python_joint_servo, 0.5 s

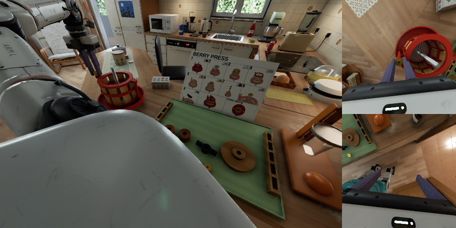R joints -12 130 47 106 137 -102 43, 330 -280 347, 0 0 -100, 0 -100 0, 128. L joints 46 119 -59 55 -69 95 -8, 98 783 196, 0 0 -100, 78 -63 0, 27. Torso joints 398. Base. Head 58 44. Camera 113 69 471, 38 61 -69, 85 -53 0
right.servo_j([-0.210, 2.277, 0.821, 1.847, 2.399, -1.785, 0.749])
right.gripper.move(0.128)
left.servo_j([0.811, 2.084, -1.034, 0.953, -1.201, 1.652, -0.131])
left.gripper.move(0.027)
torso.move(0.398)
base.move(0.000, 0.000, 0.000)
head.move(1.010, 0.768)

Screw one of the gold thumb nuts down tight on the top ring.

right.servo_j([-0.212, 2.277, 0.821, 1.846, 2.399, -1.785, 0.749])
left.servo_j([0.886, 2.059, -1.011, 0.954, -1.290, 1.694, -1.199])
left.gripper.move(0.016)
head.move(1.008, 0.768)
